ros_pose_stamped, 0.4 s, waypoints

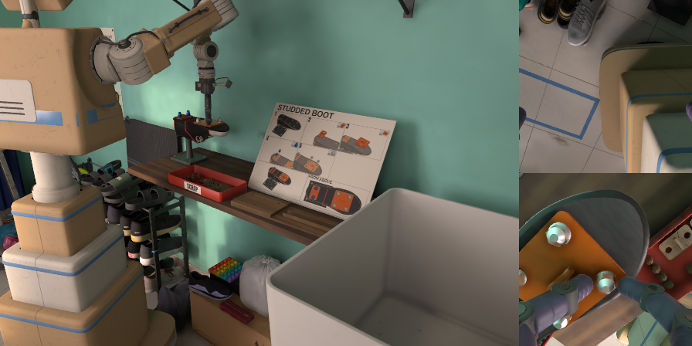R 413 -324 943, 0 0 -100, -94 -33 0, 19, tips 0 -18 146, 0 18 146. L 272 218 727, 0 0 -100, 0 -100 0, 126, tips 0 75 146, 0 -74 147. Base. Camera -911 -860 1269, 91 24 -35, 25 -97 0
right_pose: {position: {x: 0.4126, y: -0.3245, z: 0.9427}, orientation: {x: 0.817, y: -0.577, z: -0.001, w: 0.001}}
right_gripper: {position: 0.0195}
right_thumb: {thumb_x: 0.0000, thumb_y: -0.0184, thumb_z: 0.1460}
right_index: {index_x: 0.0000, index_y: 0.0177, index_z: 0.1463}
left_pose: {position: {x: 0.2721, y: 0.2183, z: 0.7266}, orientation: {x: -1.000, y: 0.000, z: 0.001, w: 0.000}}
left_gripper: {position: 0.1261}
left_thumb: {thumb_x: 0.0000, thumb_y: 0.0746, thumb_z: 0.1460}
left_index: {index_x: 0.0000, index_y: -0.0741, index_z: 0.1465}
base: {forward: 0.0000, left: 0.0000, turn_left: 0.000}

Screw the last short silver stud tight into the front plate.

right_pose: {position: {x: 0.4126, y: -0.3247, z: 0.9417}, orientation: {x: 0.989, y: -0.145, z: -0.002, w: 0.000}}
right_gripper: {position: 0.0198}
right_thumb: {thumb_x: 0.0000, thumb_y: -0.0187, thumb_z: 0.1461}
right_index: {index_x: 0.0000, index_y: 0.0174, index_z: 0.1461}
left_pose: {position: {x: 0.2721, y: 0.2182, z: 0.7267}, orientation: {x: -1.000, y: 0.000, z: 0.001, w: 0.000}}
base: {forward: -0.0001, left: 0.0001, turn_left: 0.000}
